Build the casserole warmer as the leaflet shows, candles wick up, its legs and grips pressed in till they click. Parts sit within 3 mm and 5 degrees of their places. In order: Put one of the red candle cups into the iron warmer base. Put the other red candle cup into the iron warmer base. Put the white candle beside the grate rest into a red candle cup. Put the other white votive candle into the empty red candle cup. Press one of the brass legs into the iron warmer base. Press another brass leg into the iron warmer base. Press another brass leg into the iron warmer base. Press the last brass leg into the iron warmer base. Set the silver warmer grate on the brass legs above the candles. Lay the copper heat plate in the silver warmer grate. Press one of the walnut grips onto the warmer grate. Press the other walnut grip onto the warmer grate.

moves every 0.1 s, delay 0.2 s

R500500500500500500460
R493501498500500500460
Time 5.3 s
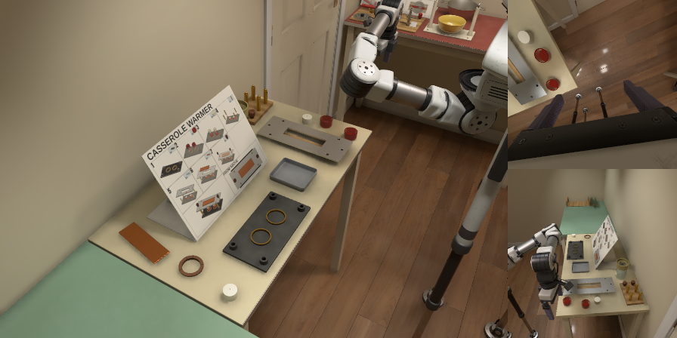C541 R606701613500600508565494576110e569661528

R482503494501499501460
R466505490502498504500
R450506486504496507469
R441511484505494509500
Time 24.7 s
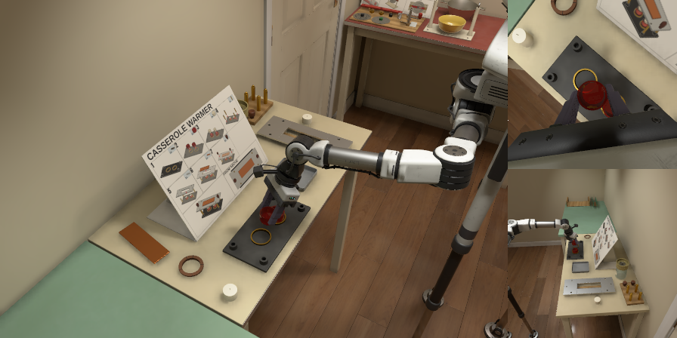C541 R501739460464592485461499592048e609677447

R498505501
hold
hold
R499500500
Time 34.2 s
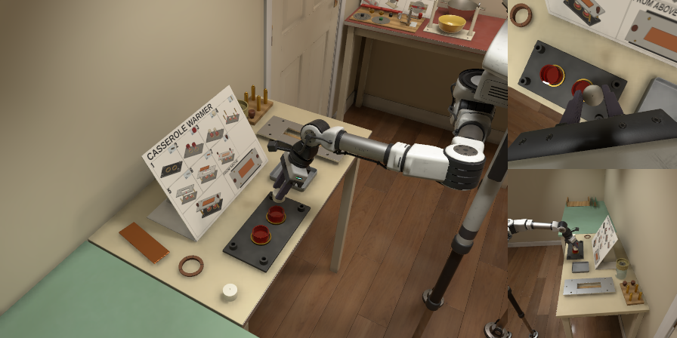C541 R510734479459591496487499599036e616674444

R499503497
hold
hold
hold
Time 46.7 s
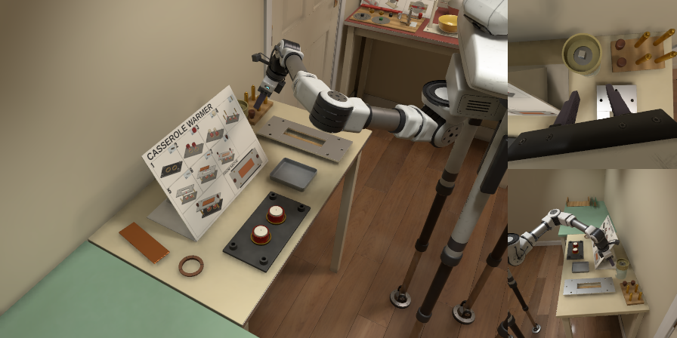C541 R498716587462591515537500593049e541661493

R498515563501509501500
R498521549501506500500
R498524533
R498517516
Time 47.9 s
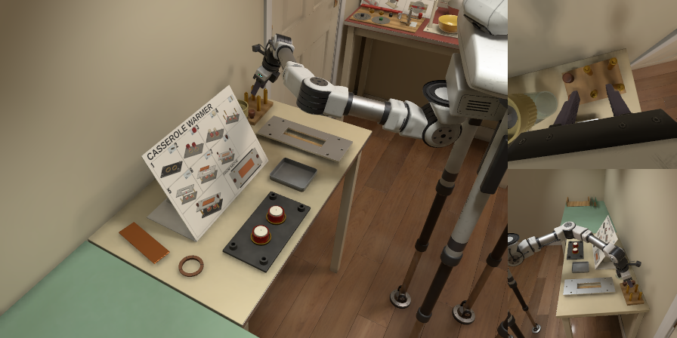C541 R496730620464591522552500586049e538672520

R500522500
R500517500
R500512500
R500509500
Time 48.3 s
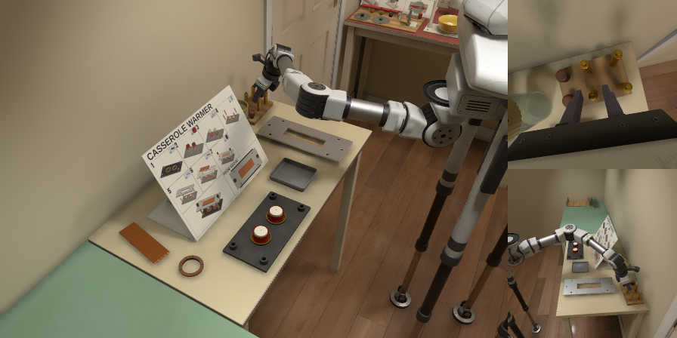C541 R496740620464591521552501586036e537676520

R500505500
hold
hold
hold
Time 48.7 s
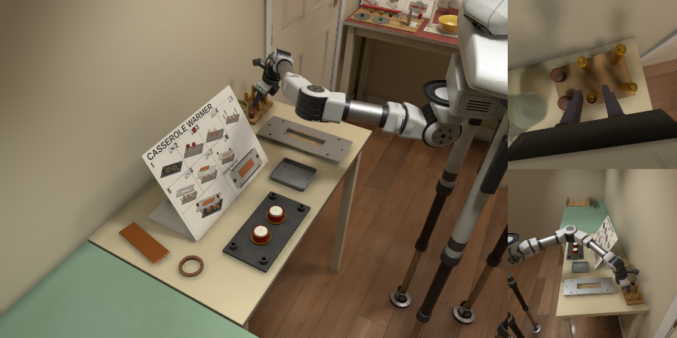C541 R497743620464591521552501586036e537677521

R499500500500500500464
hold
R500500500
hold
hold
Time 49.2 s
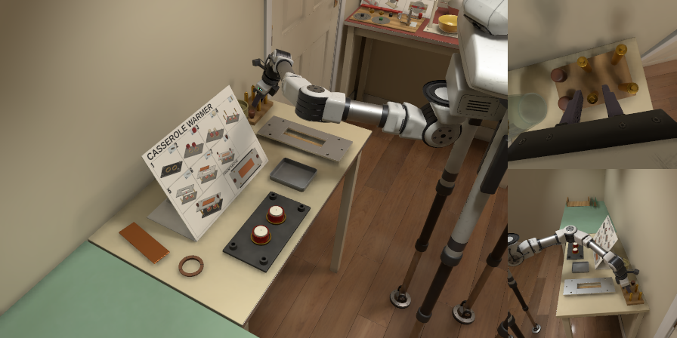C541 R496743620464591521552501586025e537677521

hold
R500495500
R500485500
R503477490
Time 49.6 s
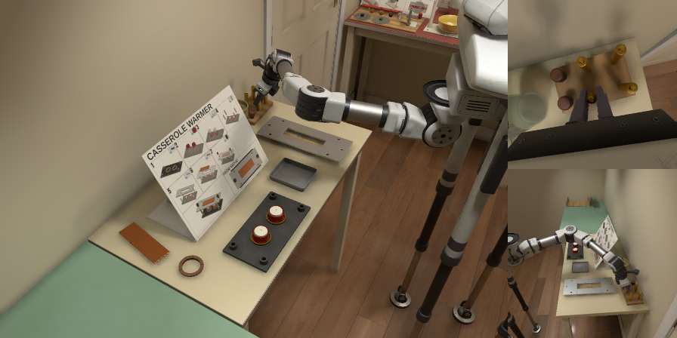C541 R496742620464591521552501586015e537677521

R507477471500499500500
R508481453500496500500
R507485443500494499500
R507489439500493499500
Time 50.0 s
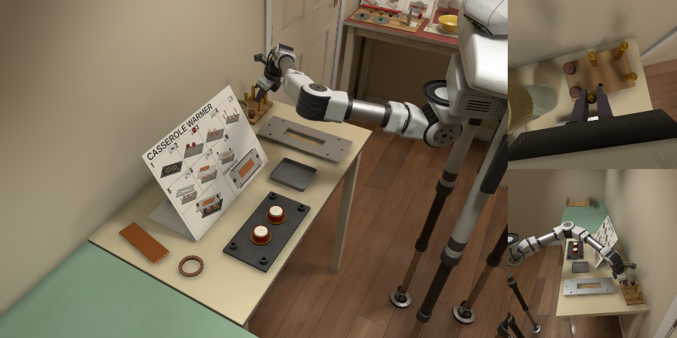C541 R499733609463591520550501587015e537670509

R506492437499493499500
R505493437499493500500
R505495437500492500500
R504496437500492499500
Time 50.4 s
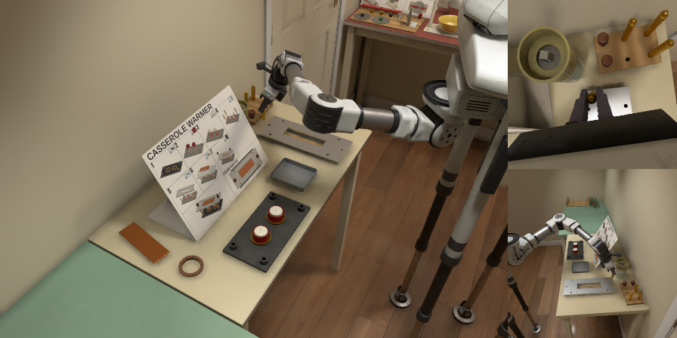C541 R501729583462591516541501591015e541665485

R504496437500492499500
R504497436499493499500
R504498436499493500500
R504499437500492500500
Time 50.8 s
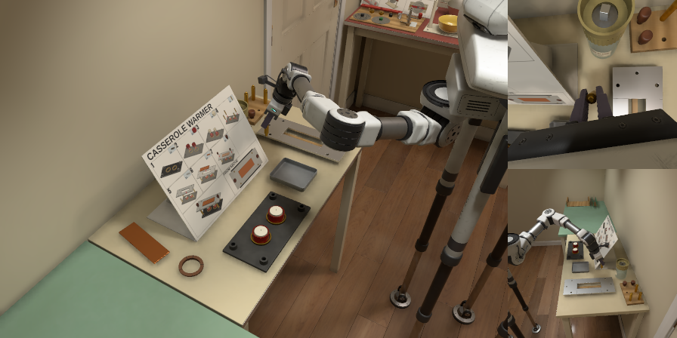C541 R503727556460591512530500595015e552662463

R503500437500492500500
R503501437500492499500
R503503437500492499500
R504505438500493500500
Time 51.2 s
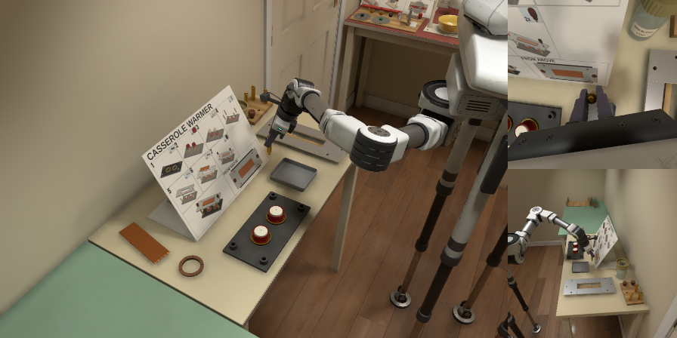C541 R505727526459591507517500598015e568662444

R503507439500494500500
R503510447500495500500
R502514461
R501513477
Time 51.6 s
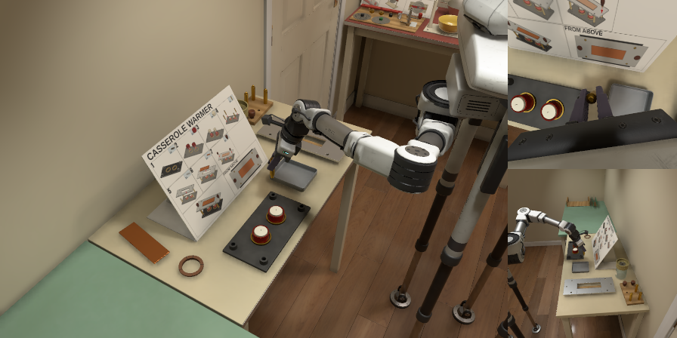C541 R507730504459591505510499600015e586665430

R500508490
R500503497
hold
hold
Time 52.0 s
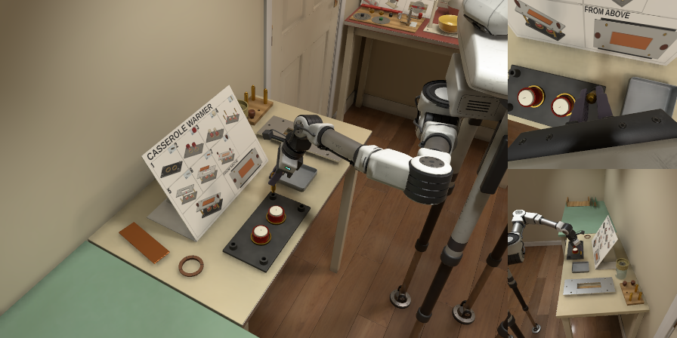C541 R507734498459591504509500600015e590667428

hold
R500504500
R500508501
R499508501
R500507500
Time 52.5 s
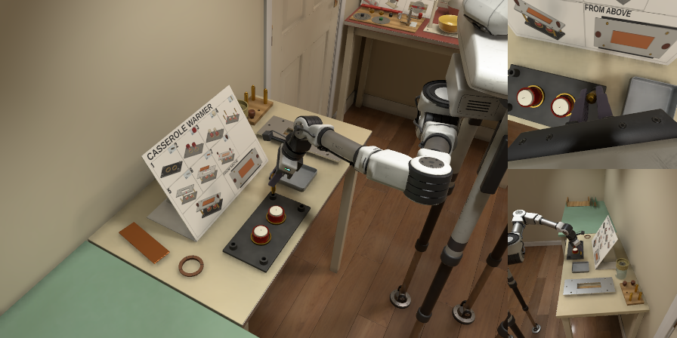C541 R507736498458591504509500600015e590668428

R500507500
R500507500
R500508500
R501509500
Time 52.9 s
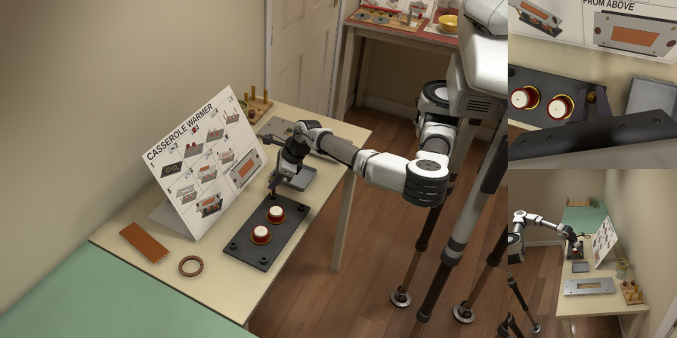C541 R507739498458591504509500600015e589670428

R501510500
R500512500
R500511500500500499500
R500510500
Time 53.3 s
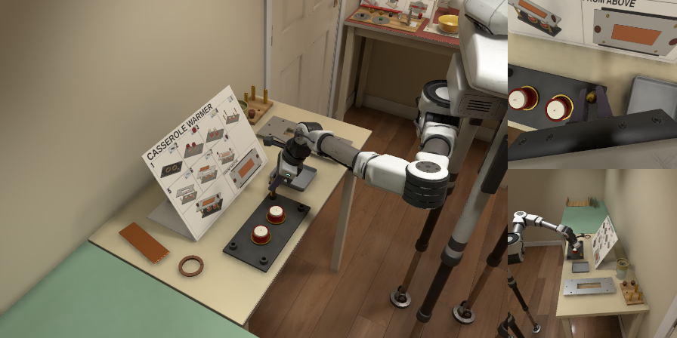C541 R507740498457590504509500600015e589670427

R500505500
R500499500
R500498500
hold
hold
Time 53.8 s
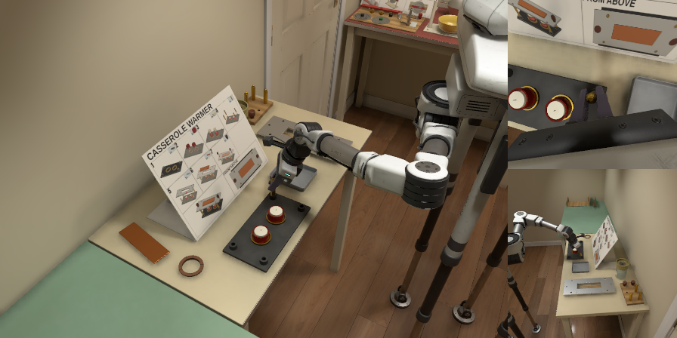C541 R507740498458591504509500600015e589670427

R500499500500500500500
hold
hold
hold
R500500500
hold
hold
hold
R500500500500500500521
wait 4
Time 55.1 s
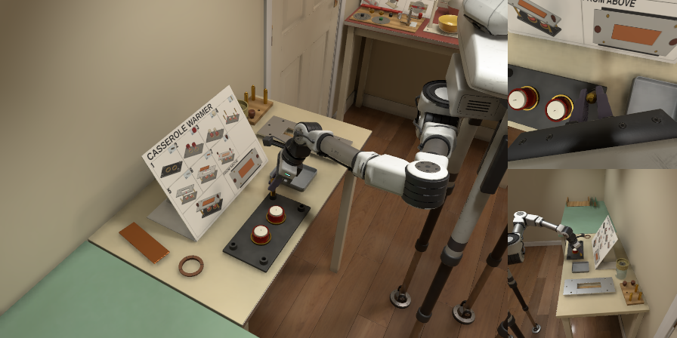C541 R507739498458591504509500600025e589670427

hold
R500498500
R500488500
R500475503
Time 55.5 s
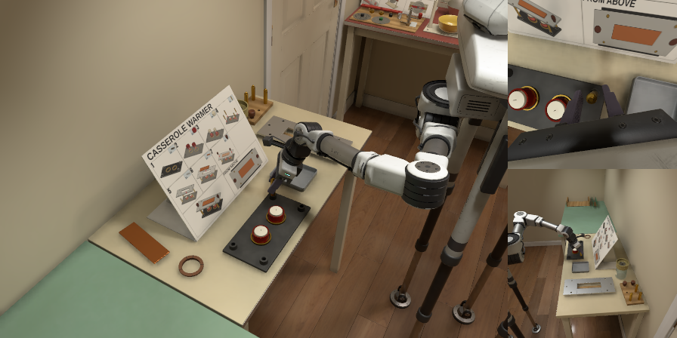C541 R507739498458591504509500600036e589670427

R501463515500502500500
R500458529500503500500
R499463544500505500500
R499473555500507500500
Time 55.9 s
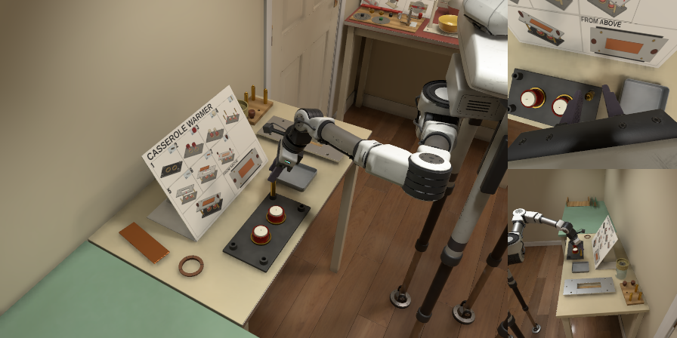C541 R507725504458590505512500599036e587663430

R499483561500508500500
R499488563500508500500e456502533
R499493564501508500500e455511535
R499497564501508501500e458507540
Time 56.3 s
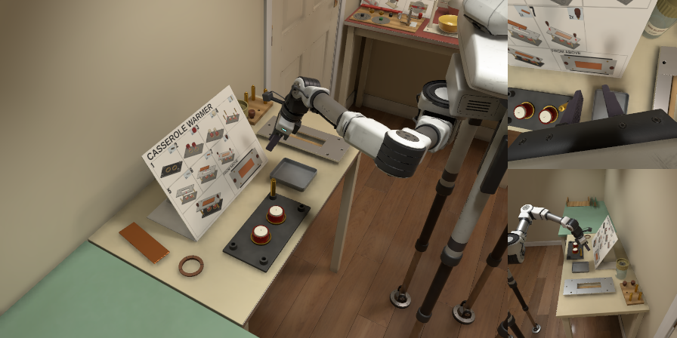C541 R506716529459591509522500597036e571659443

R499499564500507501500
R499501564500508501500
R499503564500508500500
R499504564501508500500
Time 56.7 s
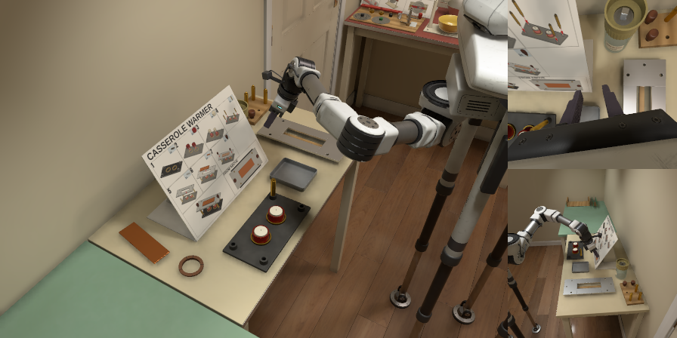C541 R505716557459590514533500594036e554660461

R499505564501508501500
R499507563501508501500
R499508563500508501500
R499508563500508501500
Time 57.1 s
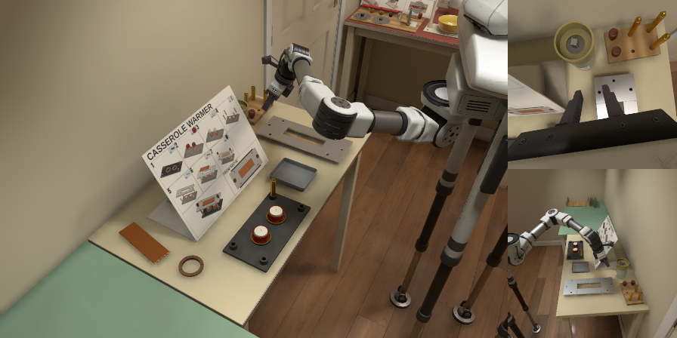C541 R505719587462590520545500589036e543661484

R499510563501508501500
R498511563501507500500
R498512562501507500500
R499513558501506501500
